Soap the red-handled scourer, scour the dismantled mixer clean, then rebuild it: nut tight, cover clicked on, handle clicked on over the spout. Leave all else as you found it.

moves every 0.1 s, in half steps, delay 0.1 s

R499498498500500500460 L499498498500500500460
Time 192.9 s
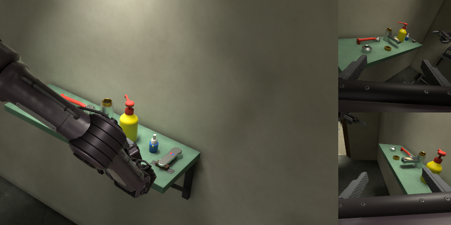C532 R468701520445516582577472557110e475623421 L331700594599511509511478403110e258633526

R488488507496500498460 L510498494505504511460
R471472521489502493460 L527500487508512528460
R452456533478504488460 L534500486514518541460
R440448540469506484460 L531502485519520545460
R435444543462506481460 L527502483521520544460
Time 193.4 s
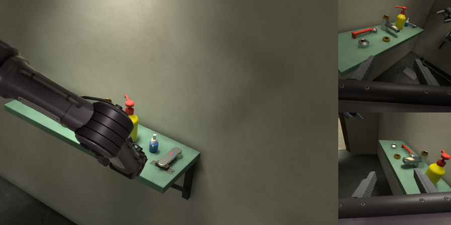C532 R461694525448529581577474559070e478615420 L337701592594533501506488401071e256627529

R434442542458508482460 L525502484525520543466
R436444541455508481460 L523500488528520541500
R435444539453506482460 L522500491530520540500
R436442538453506482471 L525500491532520539500
R438444537453508482500 L526498493534520535500
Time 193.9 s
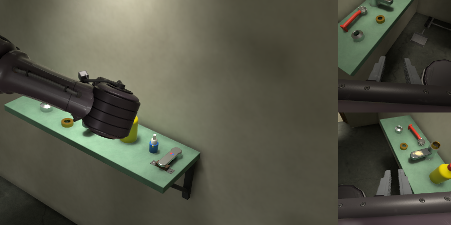C532 R443679538461567564577486562007e481605422 L344701589574567499487512402036e254617534

R438442537454508484500 L530496491535520532500
R438440537458506486500 L532494491534518528500
R443446534465504489500e483506660 L523494492525512517500
R451454527474504493500e483472629 L510496496511504507500
R468470513485502495500e488468579
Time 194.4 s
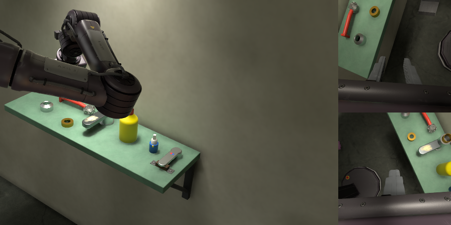C532 R427663548475589537580498560000e480615456 L351701588557582510467533411036e256616537

Re494484535
R497498495497500499500
hold
hold
hold
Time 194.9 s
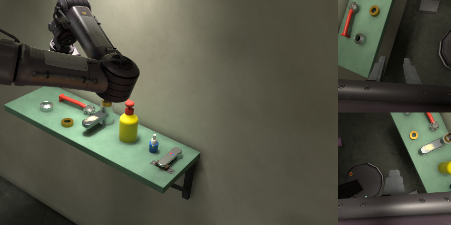C532 R424661549477592532581500559000e479610466 L351701587556582510468533411036e256616537

hold
B504499499
B511498496
R503500498 B519497493
B525496491
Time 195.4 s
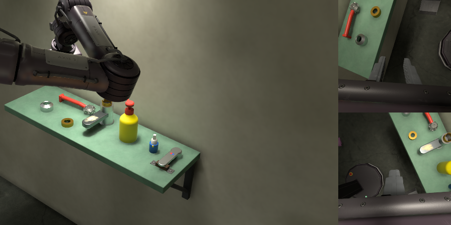C532 R426660551477592533581499559000e480610467 L353700589557582510467533412036e258616539

B531495490
B536494488
B541494486
B544493485
B545493485
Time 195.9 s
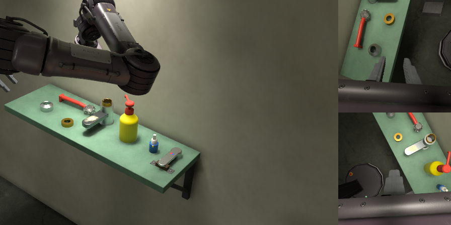C532 R442661564478592534584500555000e491610477 L371701606557582507463533413036e272616558

B546492484
B547492484
B546492484
B544493485
B540494486
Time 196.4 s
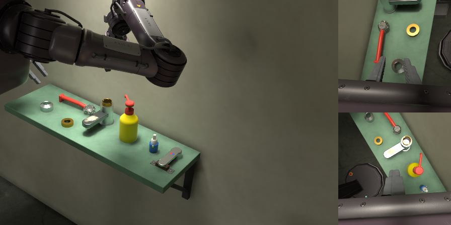C532 R464661580480592535587500550000e507610489 L395701626557582503458533416036e293616584

B536494488
B531495489
B525496491
B518498494
B511498496
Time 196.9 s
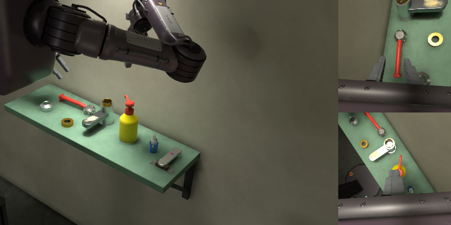C532 R479661589482592535589500546000e519610498 L413701639557582501454533417036e310616602

hold
hold
hold
hold
hold
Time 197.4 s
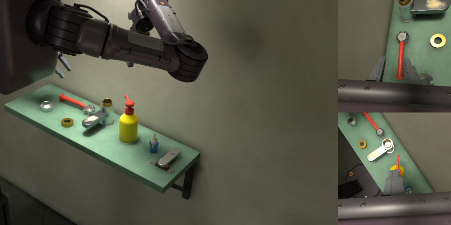C532 R480661589482592536589500546000e521610499 L414700639557582501454533418036e312616605

hold
hold
hold
hold
hold
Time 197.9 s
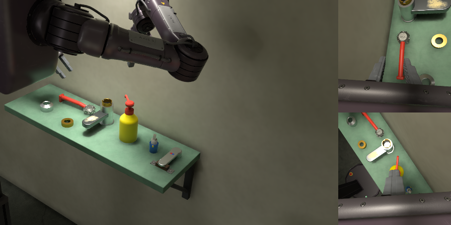C532 R481661590482592536589500546000e521610499 L415701640557582501454533418036e313616605

hold
R500508497e498510504 L501508499e505512503
R501522499e498524504 L501522499e505528503
R501538499e498538504 L500536497e504540502
R499548499e499544501 L500546497e507546502
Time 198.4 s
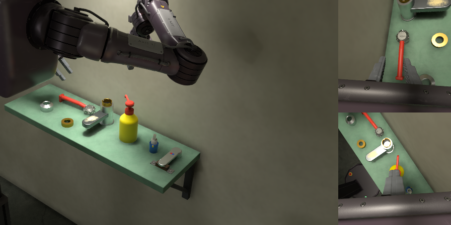C532 R481664590482592536589500546000e521613499 L414704640557582501454533418036e313618605

R497546497e499542501 L500546497e507546502
R499538496e500538503 L499540496e504542502
R502536496e500540503 L497536497e504542502
R500538497e500540503 L499536499e504542502
R500540497e498540504 L500538497e505542503
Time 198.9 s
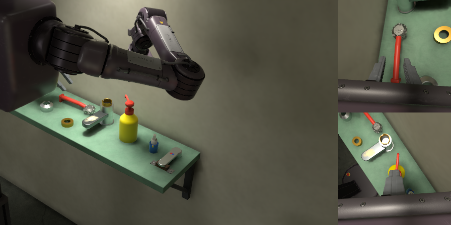C532 R481677590482592536589500546000e521624499 L414717639557582501454533418036e313630605

R500536497e498540504 L500536497e505542503
R500530497e500538506 L500530497e503540503
R499518496e501530507 L499518499e501532501
hold
R499498499
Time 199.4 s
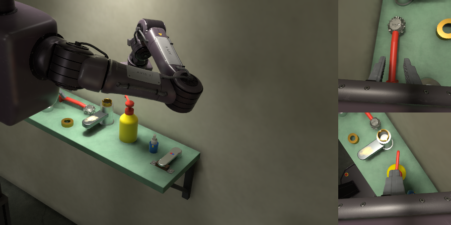C532 R481685590482592536589500546000e521634499 L414725640557582501454533418036e313640605

hold
hold
hold
L514516498
L526530499
R500500497 L528536499
